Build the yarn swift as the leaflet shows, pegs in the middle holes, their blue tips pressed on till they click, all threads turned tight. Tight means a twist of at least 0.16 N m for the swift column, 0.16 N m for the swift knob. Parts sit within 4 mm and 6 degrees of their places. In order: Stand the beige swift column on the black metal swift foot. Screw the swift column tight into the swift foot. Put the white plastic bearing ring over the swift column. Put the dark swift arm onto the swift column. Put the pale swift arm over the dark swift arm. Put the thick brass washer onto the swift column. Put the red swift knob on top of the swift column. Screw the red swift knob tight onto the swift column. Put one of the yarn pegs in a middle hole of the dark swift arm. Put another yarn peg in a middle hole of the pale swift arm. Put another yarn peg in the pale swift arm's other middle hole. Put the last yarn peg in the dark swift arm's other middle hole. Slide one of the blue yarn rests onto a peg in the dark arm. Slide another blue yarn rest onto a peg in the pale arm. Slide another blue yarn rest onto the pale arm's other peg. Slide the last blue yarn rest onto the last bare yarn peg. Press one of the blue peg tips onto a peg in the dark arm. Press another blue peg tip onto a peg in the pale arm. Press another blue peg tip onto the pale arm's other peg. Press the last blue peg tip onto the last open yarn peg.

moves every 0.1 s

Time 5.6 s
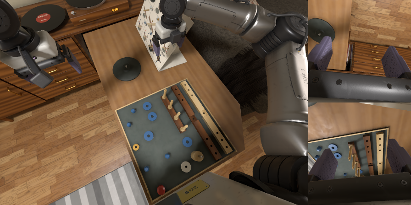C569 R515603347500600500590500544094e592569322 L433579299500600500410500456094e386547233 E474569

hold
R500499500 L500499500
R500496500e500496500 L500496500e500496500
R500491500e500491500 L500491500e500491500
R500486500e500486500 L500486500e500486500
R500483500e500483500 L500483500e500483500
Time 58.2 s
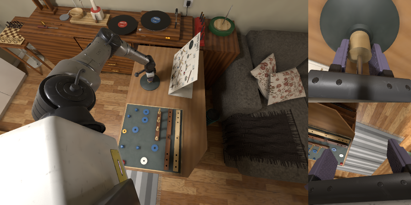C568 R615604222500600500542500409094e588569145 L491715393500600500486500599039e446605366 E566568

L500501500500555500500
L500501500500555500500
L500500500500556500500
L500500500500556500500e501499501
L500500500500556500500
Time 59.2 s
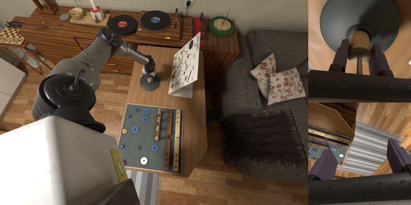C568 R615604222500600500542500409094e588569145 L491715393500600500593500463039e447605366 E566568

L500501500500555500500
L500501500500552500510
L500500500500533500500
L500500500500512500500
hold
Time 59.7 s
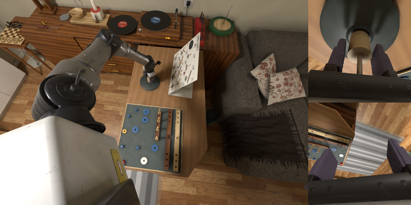C568 R615604222500600500542500409094e588569145 L491715393500600500555500417049e446606366 E566568

hold
hold
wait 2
L500500500500477500500e502498501
L500500500500454500500
L500500500500445499500
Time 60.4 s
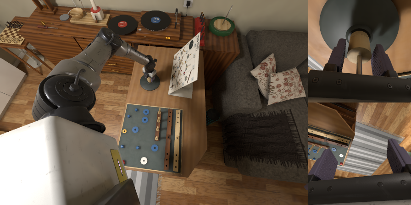C568 R615604222500600500542500409094e588569145 L491715393500600500586500449049e447605366 E566568

L500500500500445500500
L500500500500445500500e502499501
L500500500500445500500
L500500500500445500500
L499501500500445500500
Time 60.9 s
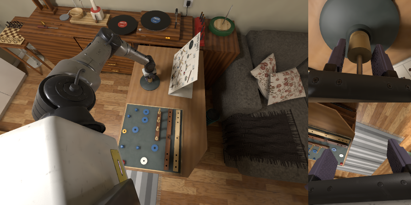C568 R615604222500600500542500409094e588569145 L491715393500600500588500547049e446605366 E566568

L500500500500445500500e502499500
L500500500500445500500
L501499500500445500500
L499500499500445500500
L500500500500444500500e501499501
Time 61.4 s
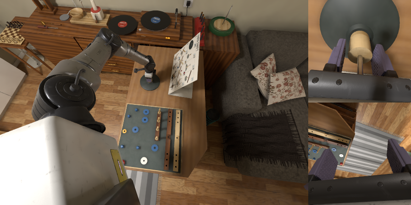C568 R615604222500600500542500409094e588569145 L491715393500600500504500600049e446606366 E566568

L500500501500445500500
L501500500500445499500
L499500499500445500500
L499500500499445500500e502499500
L501500501500445500500
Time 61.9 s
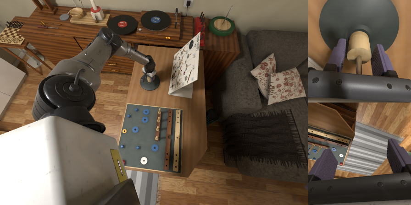C568 R615604222500600500542500409094e588569145 L491715393500600500416500554049e447605366 E566568

L501500500500445500500
L500500499500445500500
L499500500500445500500e500498501
L500500500500445500500
L500500500500445500500
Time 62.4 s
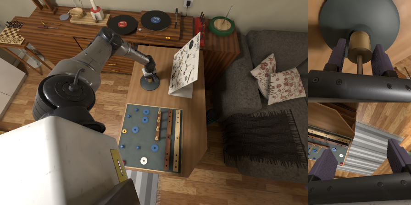C568 R615603222500600500542500409094e588569145 L491715393500600500411500455049e447605366 E566568

L500500500500445500500
L500500500500445500500e501498500
L500500500500444500500
L501500500500445500500
L500500500500449500460
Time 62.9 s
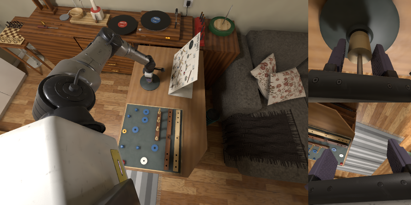C568 R615604222500600500542500409094e588569145 L491715393500600500492500400049e447605366 E566568

L500500500500468500460
L499500500500488500460
hold
L500500500500500500460
L500500500500500500490
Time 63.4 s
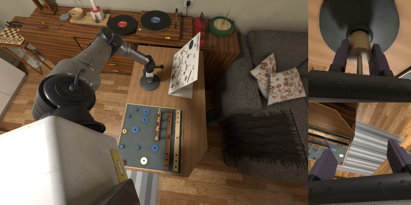C568 R615604222500600500542500409094e588569145 L491715393500600500512500401039e447605366 E566568

L500500500500500500490
L500500500500500500490
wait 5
L500500500500524500500e502498501
L500500500500547500500
L500500500500555500500
L500500500500555500500
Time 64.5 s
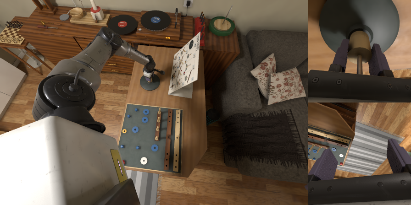C568 R615603222500600500542500409094e588569145 L491715393500600500449500414039e447605366 E566568

L500500500500556500500e501499500
L500500500500556500500
L500500500500556500500
L500500500500555500500
L500500500500556500500e501499500
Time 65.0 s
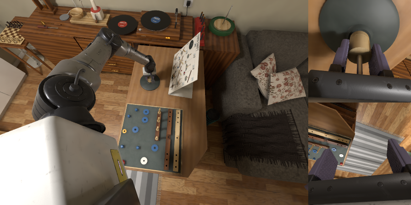C568 R615604222500600500542500409094e588569145 L491715393500600500400500501039e447605366 E566568

L500500500500556500500
L500500500500555500500
L500500500500556500500
L500500500500556500500
L500500500500556500500e501499501
